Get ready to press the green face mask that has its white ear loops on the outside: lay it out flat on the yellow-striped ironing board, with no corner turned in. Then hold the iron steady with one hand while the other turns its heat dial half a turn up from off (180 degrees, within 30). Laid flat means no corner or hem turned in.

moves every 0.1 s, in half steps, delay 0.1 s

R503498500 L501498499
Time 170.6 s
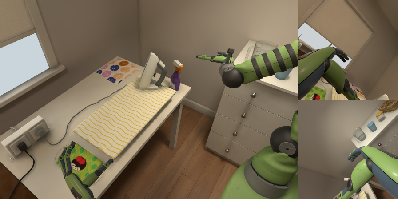C544 R572636466449523583585522547118t515472641i523610644m506610644e658574390 L452656349517512598591536480118t515527641i523390644m506390644e510586259

Li499500500m500502500
Li497500500m499521499
Li495500500m498554481
Li494500500m500567457
Li495500500m502549443
hold
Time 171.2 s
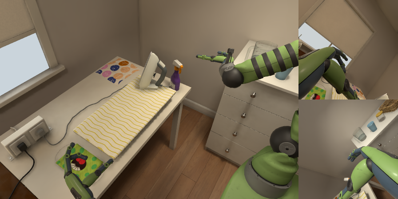C544 R572635466449523583585522547118t515472641i523610644m506610644e658574390 L452656349517512598591536480090t515528641i517390644m505456612e510586259

hold
Lm500501494
Lt500499500i500501500
L500506503496496499500t500494502i500506500
L494520508489492494500t500489502i500512500
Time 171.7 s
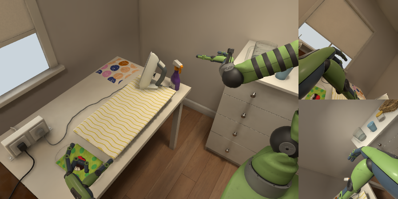C544 R572635466449523583585522547118t515472641i523610644m506610644e658574390 L452657349517512598591536480081t515525642i515392644m506467581e510586259

L487538515480486489500t500489504i500512500
L479552521475482483500t500488501i500512500
L473560524469478480500t500491499i500512500
L473564527468476479500t500495498i500512500
L473566527466476480500t500495500i500512500
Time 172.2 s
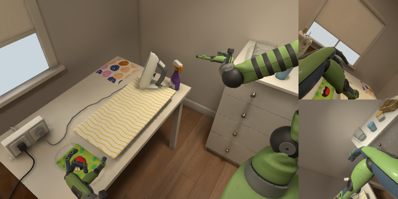C544 R572635466449523583585522547118t515472641i523610644m506610644e658574390 L448666352509525597596525485055t515509644i515411644m506467581e510585261

L472568528468476479500t500494501i500512500
L470570530465476479500i500512500
L466572531465476479500t500493499i500511500
L462580535465484481500t500493501i500505500
L456592538468494484500t500490502i500503500
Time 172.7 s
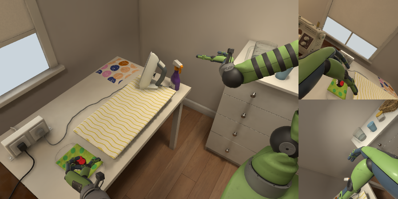C544 R572635466449523583585522547118t515472641i523610644m506610644e658574390 L441682358499546589600508497040t515503644i515429644m506467581e509585267

L449602539473510487500t500488501
L445606541480524491500t499489501
L443606539487536496500t499500500i500503499e402592529
L445602538492542500500t499499500i500504499m500501497
L448596535494544500500i500499500m500501501
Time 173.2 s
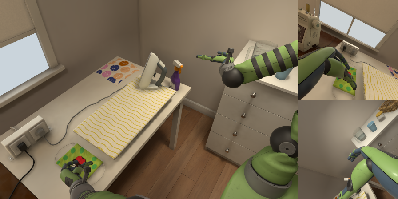C544 R572635466448523582585522547118t515472641i523610644m506610644e658574390 L431703366513559580599500485029t516493646i515432643m506466580e496596277

L452590534496542501500t499495501i500501500m500500499
L457580528497538500500m501500497
L465568524497532500500m501500496
L476548515497522500500t499497500i500502500m500500496
L487528510m500500496
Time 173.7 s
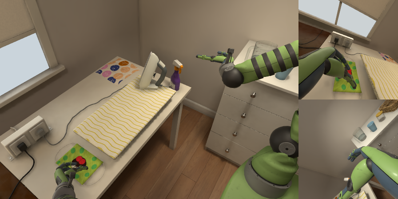C544 R572635466448523582585522547118t515472641i523610644m506610644e658574390 L423720372533561572591499459025t516489647i515434643m507465578e479617280

Li500497501m500502503
Lm500500502
L501498499m500500502
R501500499 Lm500501502
hold
hold
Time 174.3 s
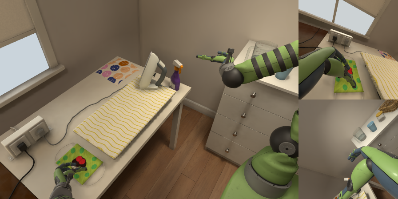C544 R572636466449523583585522547118t515472641i523610644m506610644e658574390 L422722372536561570590499456025t516488647i515432644m506465579e477622282

L503496500
L504494499
hold
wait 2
L501502501
L506520514
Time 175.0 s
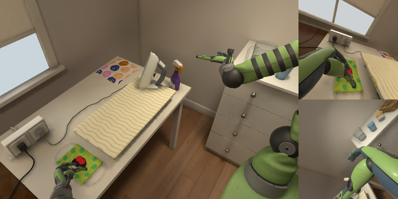C544 R572636466449523583585522547118t515472641i523610644m506610644e658574390 L422722372535561570590499456025t516488647i515432644m506465579e477621282

L510540527
L514558540
L515568544
L515576541
L513580533
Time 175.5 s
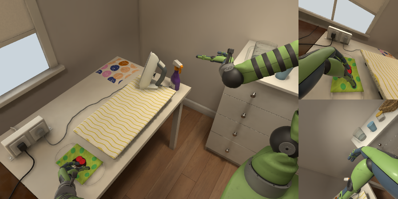C544 R572636466449523582585522547118t515472641i523610644m506610644e658574390 L423730378536562570590499456025t516488647i515432644m506465579e475627285

L508576520
L506568509
L504544501
hold
L501506499
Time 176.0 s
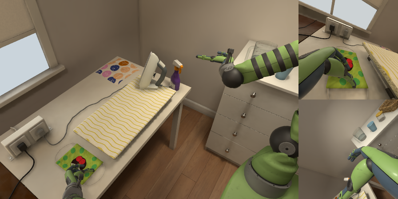C544 R572636466449523582585522547118t515472641i523610644m506610644e658574390 L425744382536561570590499456025t516488647i515432644m506465579e471639289

hold
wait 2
L501500499
L501504499
L501510499
L500512500
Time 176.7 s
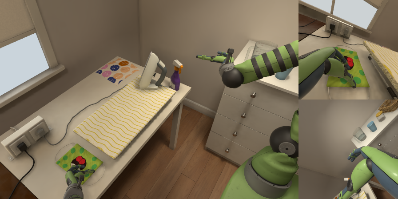C544 R572636466449523583585522547118t515472641i523610644m506610644e658574390 L425746382535562570590499456025t516488647i515432644m506465579e471640289

L501514501
L503514500
L503514500
L503496500t499500500i500501500
L503496500t498496500i499504499m501501500
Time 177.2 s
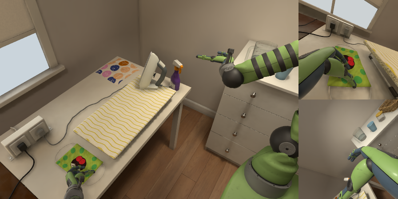C544 R572636466448523583585522547118t515472641i523610644m506610644e658574390 L424748382535561571590499456025t517489647i516432644m506465579e470642290

Lt499492501i500508498m501501496
Lt498491501i500509498m500500496
Lt498491501i500507499m500500496
Lt498492500i500505499m500500496
L501500499t499488500i501509498m501500496
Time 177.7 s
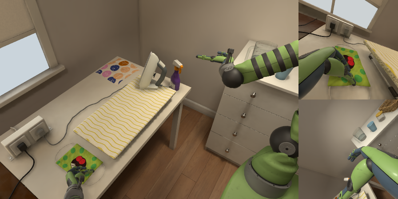C544 R572636466449523583585522547118t515472641i523610644m506610644e658574390 L425747382536561570590499456012t517480648i516442642m506465576e470641290

L501502499t500477499i502518493m501500496
L501504499t500471497i502522490m500500496
L501506499t500474496i502518492m500500496
L501506499t500475496m500500496
Lt499474496i503519492m500500496
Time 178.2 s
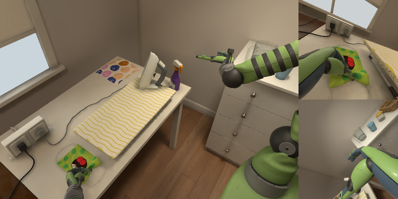C544 R572636466449523583585522547118t515472641i523610644m506610644e658574390 L425748382536561570590499456000t518468648i516452639m507463572e470641290

Lt498474496m500500497
Lt498473496i502520491m500500497
L501504499t499473495i504521490
Lm500501497
Lt498472495
Li504522489
Lt498471495
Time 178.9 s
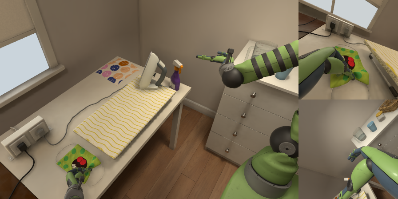C544 R572636466449523583585522547118t515472641i523610644m506610644e658574390 L425748382536561571590499456000t519468647i516454640m507463567e470642290

hold
L501500499
L501482499500496500500
L499456499500490500500
L497420500500482500500t498473496i504520491
L493392501501476501500t497481497i503515494m500500498
L493376501501472501500t497489499i502509498
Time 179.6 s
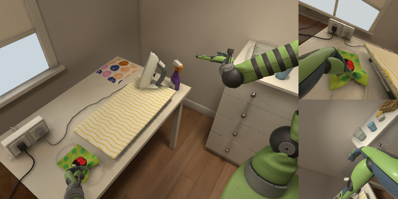C544 R572636466449523583585522547118t515472641i523610644m506610644e658574390 L424741382531561573592499461000t519467647i515453641m507463567e471637289

L493368501501470501500i502509497m500500499
L493366501500468500500t496488499i501511496e561388505
L494362503501468499500e569388513
L499364510501468499500
L503364517503466500500
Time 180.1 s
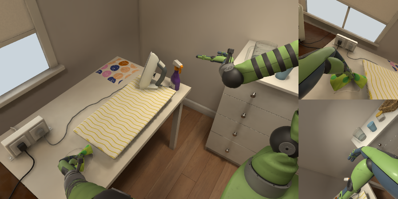C544 R572636466449523583585522547118t515472641i523610644m506610644e658574390 L421715383515561578598499482000t519467647i515453643m507463566e481615288

L511368528501464501500
L518372538501464501500t498486498i503513494
L522382545501464501500i502513495
L527392550500466500500t498483498i503516493
L527402552500466500500t498479497i503519491m500501500
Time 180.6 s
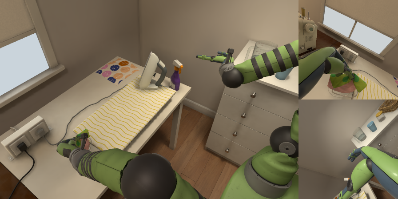C544 R572636466449523583585522547118t515472641i523610644m506610644e658574390 L423688390494560580600499508000t519467646i515453643m507463566e505593300

L528406554501466501500t498475497i503522489
L527410555501466501500t497471496i502524487
L527418564501466501500t497468495i501526485
L527428575501466501500
L528440585501468501500i504527485
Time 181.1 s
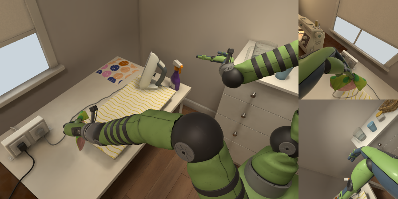C544 R572636466449523583585522547118t515472641i523610644m506610644e658574390 L426673400478559577596499528000t519466647i516453643m506464566e525588316

L526456592503470503500
L525472596503472503500t499469494
L524488601503472503500e629654662
L522500608500472503500e601670642
L521506609500472503500i505526485e572676618
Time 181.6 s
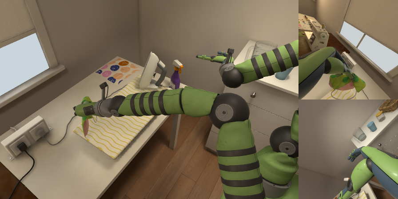C544 R572636466449523583585522547118t515472641i523610644m506610644e658574390 L429667418463558572588498547000t518467647i515453643m507464566e554604348

L519512599500474503500t499472495i504524487
L517512585501478501500t499469494i505526485
L514510557501486501500
L507506530501492501500
Lt499472495i504524487
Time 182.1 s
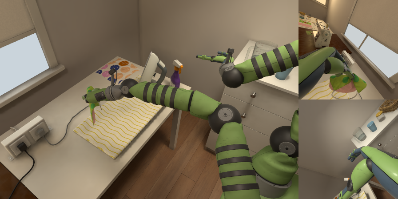C544 R572636466449523582585522547118t515472641i523610644m506610644e658574390 L432669436452558566580499559000t518467646i515453643m507464566e563633366

Lt498480498i503518492m500499499
Lt498487499i502512495
hold
Lm500500501
hold
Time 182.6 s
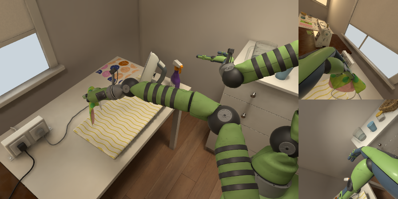C544 R572636466449523583585522547118t515472641i523610644m506610644e658574390 L432669437451558566580499560000t519467646i515453643m506463565e563635367

L500498494
hold
L500498494
hold
hold
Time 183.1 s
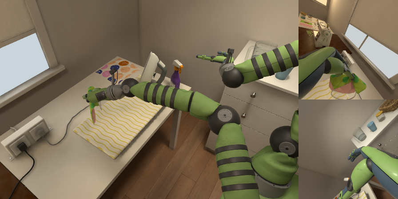C544 R572636466449523582585522547118t515472641i523610644m506610644e658574390 L432669436451558566580499560000t519467646i515453643m506463566e563635367

L521508513
L547522530
L570536548
L580546556
L583554558
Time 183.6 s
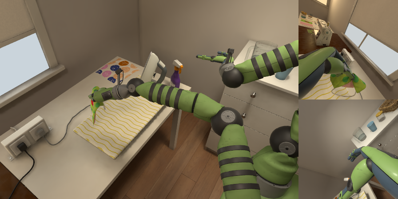C544 R572636466449523582585522547118t515472641i523610644m506610644e658574390 L439673442451558566580499560000t519467646i515453643m506463566e567639368

L582560557
L580564556
L579566554
L579568554
L579570554
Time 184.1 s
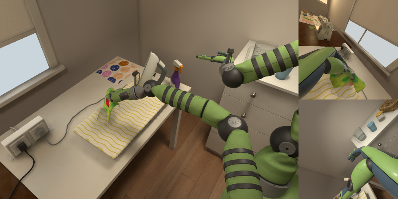C544 R572636466449523582585522547118t515472641i523610644m506610644e658574390 L455685454451557566580499560000t519467646i515453643m506463566e576651370

L578572553
L579572554
L576574551
L575576550
L573578548
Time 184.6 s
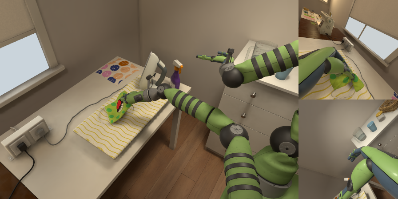C544 R572636466449523582585522547118t515472641i523610644m506610644e658574390 L472702466451557566580499560000t519467646i515453643m506463566e582667371

L573578548e496542499
L570578548e486538500
L569574547e477536503
L562568543
L552556536
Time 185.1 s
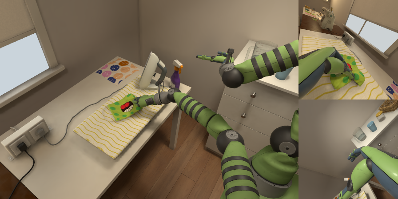C544 R572636466449523582585522547118t515472641i523610644m506610644e658574390 L485716475451558565580499560000t519467646i515453643m506463566e580674371

L535536521
hold
L507504501
hold
hold
hold
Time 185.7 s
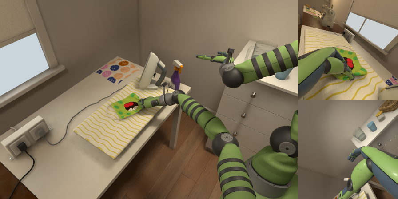C544 R572636466449523582585522547118t515472641i523610644m506610644e658574390 L490723479451558566580499560000t519467646i515453643m506463566e577679371

hold
hold
L500496500
hold
hold
L501496499
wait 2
L504496499t497489499i501509496m500501501
L506498500t496501500i500497499m500501502
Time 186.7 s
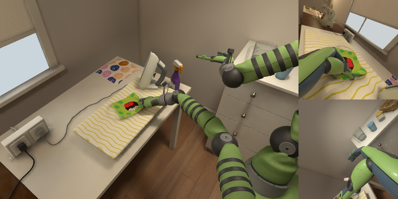C544 R572636466449523582585522547118t515472641i523610644m506610644e658574390 L490722479451558566580499560000t519467646i515453643m506463566e576679371

L507498501t497515500i500483500m500504509
L507498501t497520500i499479501m500502513
L507498501i500483501
L508494503m500499507
L507478501
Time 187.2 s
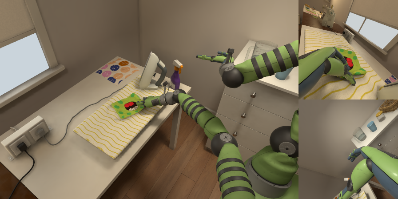C544 R572636466449523582585522547118t515472641i523610644m506610644e658574390 L491722480451558566580499560019t516484647i515433644m506467577e576679371

L503456500
L497428494500504500500m501500503
L487412487500512500500i500501500
L473424476500524500500
L456448462501536499500
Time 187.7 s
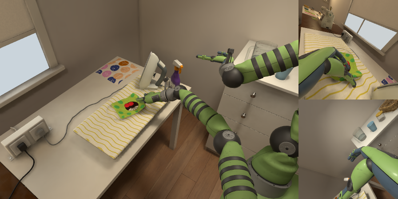C544 R572636466449523582585522547118t515472641i523610644m506610644e658574390 L492714480453558567581499558023t517487647i515431643m507467579e578674371

L445472453500546500500
L441484446500550500500
L441490446500550503500
L444492449501548501500
L445494450500548500500
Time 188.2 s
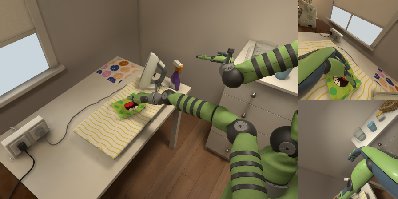C544 R572636466448523582585522547118t515472641i523610644m506610644e658574390 L482707473474558577595499533022t517487647i515432643m507467579e585654369

L445492453500548500500
L446488454500550500500
L446486457501552501500
L444482457503554500500
L441482457503554500500
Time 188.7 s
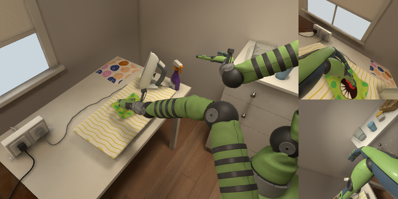C544 R572636466448523582585522547118t515472641i523610644m506610644e658574390 L472707463503559581600499497022t517487647i515432643m507467579e544620357

L441480457503552500500
L442482459501548499500
L448484462501542499500t498500499m500499503
L455486469500534500500e355530402
L463490474501526501500e384538417
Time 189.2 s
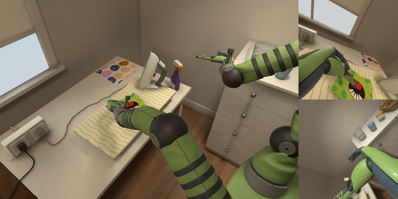C544 R572636466448523582585522547118t515472641i523610644m506610644e658574390 L464705457528558577594498467022t517487646i515432643m507467579e511617339

L470494479500522500500t498502499m500500502e400546427
L479504482499520499500e396564420
L476500482500518500500
L477504480500514500500
L472498477503512500500e390628398
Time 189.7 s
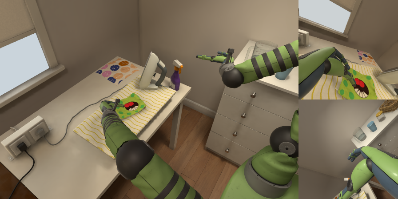C544 R572636466448523582585522547118t515472641i523610644m506610644e658574390 L460704452540558571588498452021t517485647i515432643m506466580e490626323

L472498474503510500500e406632405
L470494470503510500500
L475494472503512500500
L478498472503512500500
L473508467
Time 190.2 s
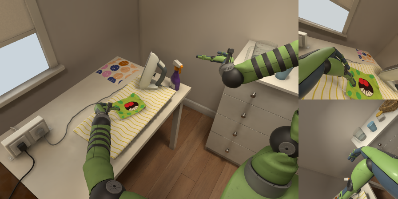C544 R572636466448523582585522547118t515472641i523610644m506610644e658574390 L454705448545558568584499445021t517485647i515432643m506466580e473648306

L470516459
L476518462
hold
L496504487
hold
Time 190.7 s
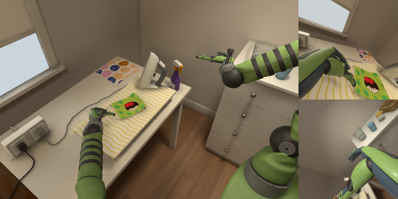C544 R572636466448523582585522547118t515472641i523610644m506610644e658574390 L449707441547558567582499443021t517485647i515432643m506466580e469659298

hold
L501498499
hold
hold
L503498500
L503500500
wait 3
L501510521500504500500
